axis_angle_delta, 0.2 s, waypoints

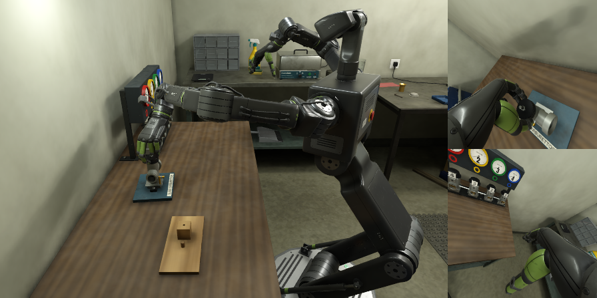R 437 -175 301, 0 0 -100, 100 0 0, 96, tips 15 -12 123, 21 106 124, 4 106 125, -13 107 122, -28 104 102. L 506 472 129, -1 1 -100, 13 -99 -1, 40, tips 16 -17 124, 24 -72 125, 6 -72 125, -10 -40 64, -21 -39 58. Base. Camera -254 1115 631, 52 -73 -44, -82 -57 -1

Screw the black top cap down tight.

right position: 0.0 0.1 0.0; rotation: 0.18 -0.98 -0.07 0.1
left position: 0.0 -0.1 -0.1; rotation: -0.03 0.00 -1.00 27.0; gripper: 2.5; thumb: 0.1 -2.0 -0.4; index: -0.1 1.2 -0.2; middle: 0.0 1.0 -0.3; ring: 0.0 0.0 -0.3; little: 0.1 0.0 -0.3
base: 0.0 0.0 0.0
